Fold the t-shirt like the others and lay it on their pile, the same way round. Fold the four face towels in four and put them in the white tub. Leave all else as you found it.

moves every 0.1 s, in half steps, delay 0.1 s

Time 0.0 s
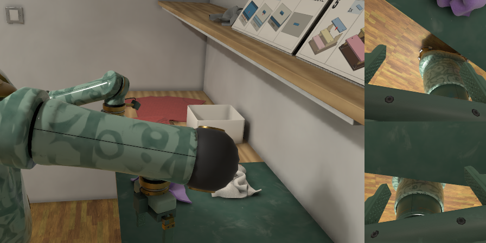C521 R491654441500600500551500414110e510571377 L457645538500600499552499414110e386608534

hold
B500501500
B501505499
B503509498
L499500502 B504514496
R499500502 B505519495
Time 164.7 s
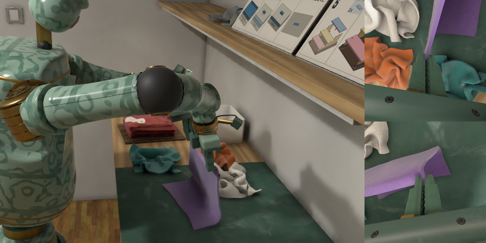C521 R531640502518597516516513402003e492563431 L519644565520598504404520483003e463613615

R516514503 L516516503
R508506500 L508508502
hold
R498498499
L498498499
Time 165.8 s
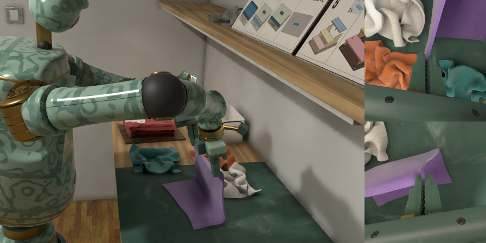C521 R534643503518597516517513402003e493566433 L522647566520598504404521483003e463615614

R532520505499490504500 L511506499500492500500
R534524506499488504500 L509508498500488500500
R530526505499486504500 L507510498501486498500
R522526503499484504500 L505512497501486498500
R512524502499484504500 L501514496500486500500
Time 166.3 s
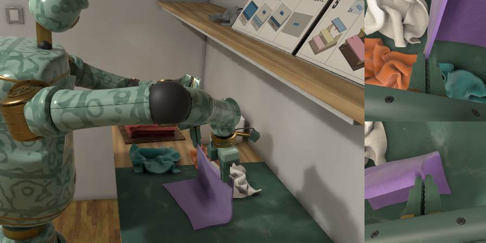C521 R542649504512598517527513405003e496572439 L524650565520598506406521473003e464615612

R504524499499486504500 L497514495498488499500
R489520495 L486516492498492499500
R471518491 L474518490
R460514488 L464520487
R454516486502498501500e492492472 L458522487e485520508
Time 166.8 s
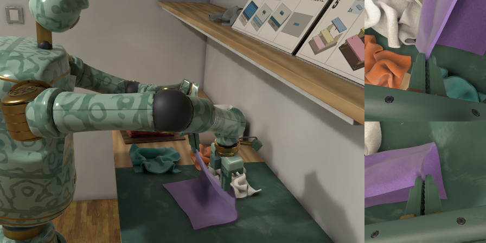C521 R539655503509598517533513407002e496574437 L521654563520598507408521466003e463618612

R458518487501498502500 L462522488504500495500e481524507
R462520488 L468524488505500489500
R466522490499500504500 L470524489504500487500
R468526488499500504500 L470524489505500485500
R470526489499500504500 L472526489507500483500
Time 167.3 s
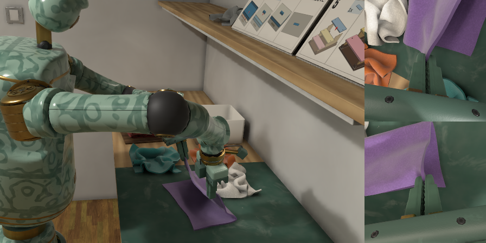C521 R529661500507598517534514407002e495575433 L512661560527596509410529467003e457625614

R470528489499498504500 L474528490507500483500
R471528491499498504500 L476528491504500487500
R473530492 L477530493503500489500
R477532493499500502500 L477532493502500492500
R480534492 L479532494
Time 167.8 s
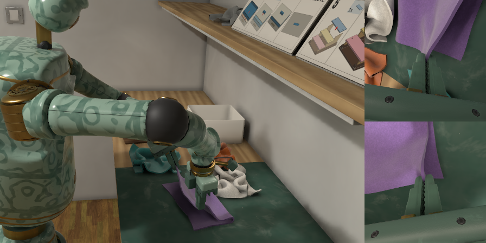C521 R522669497504599516534514407002e495579431 L506669558539591514414541469003e452631614

R481534492 L483532495
R483532495 L485532495
R489526497 L489526497
R490520497 L490518497
R494510498 L496508499
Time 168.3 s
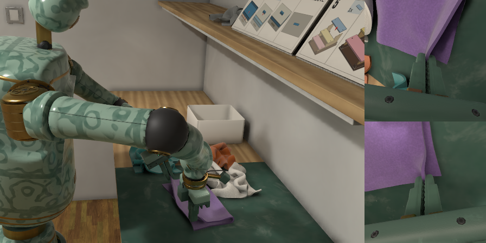C521 R518677496503599516534514407002e495583430 L502677556539591514415542469003e449635614

R498502499
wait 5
R500498500
hold
hold
hold
R501498498494500500510 L498500499499500504510
R501498496487500502517 L496500499498500508518
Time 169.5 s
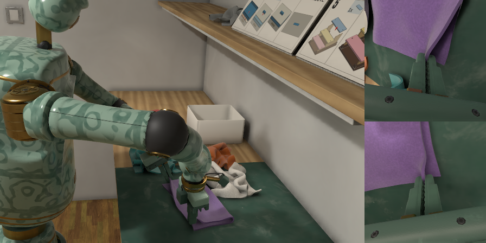C521 R518678496503599516534514407002e495583431 L501678556539591514414541469004e449635614

R502498494478498504500 L492500498496500513500
R503500490475498505504 L487500496495500517503
R506500481482500503500 L476502491491500522500
R509500469493500502503 L464502487490498526500
R510496474498500499500 L464496487492498525500
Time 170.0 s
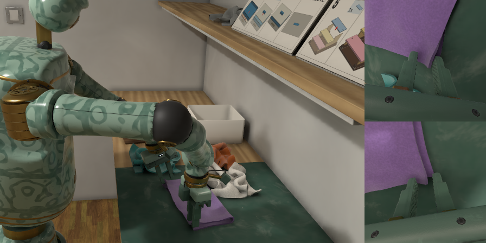C521 R519678493500600500534500406026e497580437 L497678555524597509409526467024e450634614

R511486484500500500503 L474488490494500519500
R512468495 L483472495
R512456502 L490458497499498504504
R511460505 L492454498499492502500
R510472507498500499504 L491458502497486503500
